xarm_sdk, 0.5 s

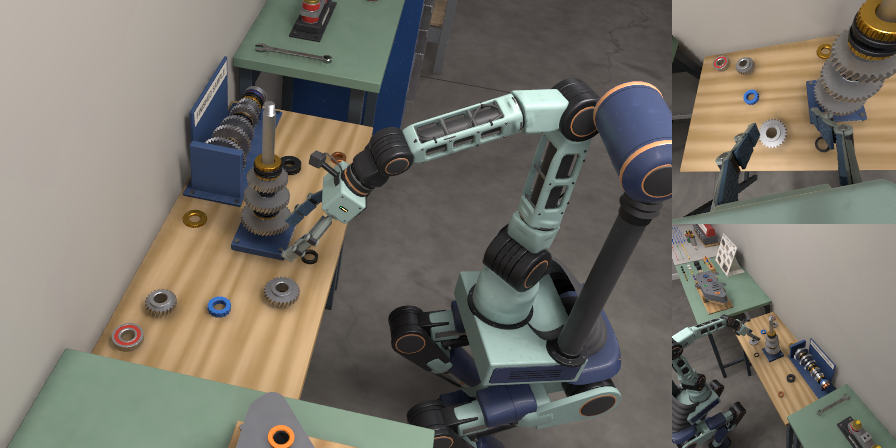R 512 -16 133, 58 -8 -81, -13 -99 0, 89. Base. Camera 639 1014 1136, -15 -72 -68, -99 12 9
arm.set_servo_cartesian([511.9, -16.1, 133.0, 179.8, -35.9, -7.3])
arm.set_gripper_position(548)
base.move(0.0, 0.0, 0.0)

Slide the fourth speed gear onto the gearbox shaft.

arm.set_servo_cartesian([530.5, 24.5, 74.1, 180.1, -35.7, -2.1])
base.move(0.1, -0.1, 0.0)
